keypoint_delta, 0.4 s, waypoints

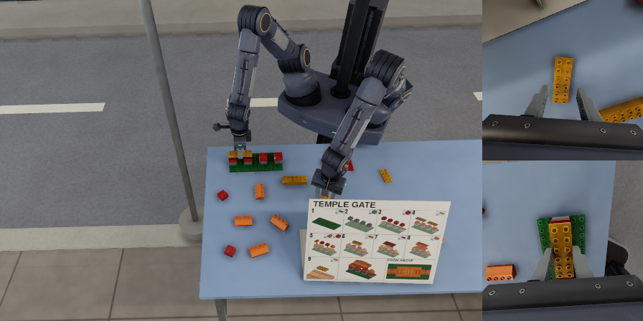R -28 1113 970, 0 100 0, -3 0 100, 31. L 287 1135 761, 0 100 0, -90 0 45, 45. Base. Camera 1185, -2 77 64, 100 2 0

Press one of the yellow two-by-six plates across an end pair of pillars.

R500500500499500531501500469 L501501498501500500501500500 B500500500
